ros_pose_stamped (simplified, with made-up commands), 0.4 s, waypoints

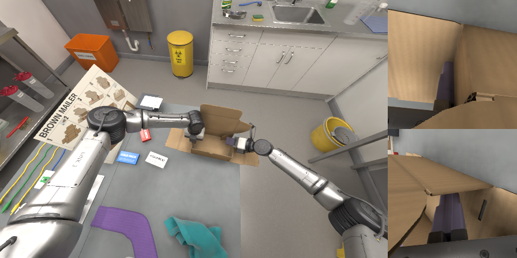R 552 -105 36, 27 81 -52, 33 -58 -74, 0. L 531 77 19, -6 0 -100, -3 -100 0, 3. Base. Camera 225 14 695, 48 10 -87, 21 -98 0
right_pose: {position: {x: 0.5520, y: -0.1055, z: 0.0355}, orientation: {x: -0.867, y: -0.088, z: -0.198, w: 0.448}}
right_gripper: {position: 0.0000}
left_pose: {position: {x: 0.5312, y: 0.0771, z: 0.0188}, orientation: {x: -0.999, y: 0.013, z: 0.030, w: 0.001}}
left_gripper: {position: 0.0027}
base: {forward: 0.0000, left: 0.0000, turn_left: 0.000}

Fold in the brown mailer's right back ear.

right_pose: {position: {x: 0.5550, y: -0.1048, z: 0.0352}, orientation: {x: -0.868, y: -0.088, z: -0.198, w: 0.447}}
left_pose: {position: {x: 0.5294, y: 0.0766, z: 0.0148}, orientation: {x: -0.999, y: 0.014, z: 0.036, w: 0.003}}
left_gripper: {position: 0.0004}
base: {forward: 0.0001, left: 0.0002, turn_left: 0.000}
